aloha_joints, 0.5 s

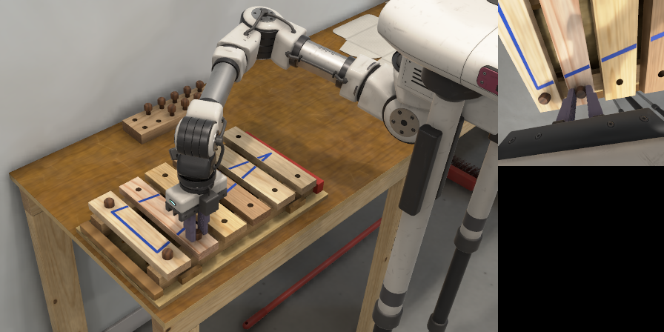R joints -10 100 -91 114 -82 85 -56, 415 414 88, 0 1 -100, 0 -100 -1, 19. Torso joints 615. Base. Camera -292 1008 994, 54 -56 -63, -69 -72 4
[-0.168, 1.737, -1.584, 1.996, -1.432, 1.484, -0.986, 0.18, 0.615, 0.000, 0.000, 0.000]

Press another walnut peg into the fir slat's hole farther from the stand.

[-0.167, 1.729, -1.594, 1.996, -1.438, 1.475, -0.986, 0.00, 0.614, 0.000, 0.000, 0.000]
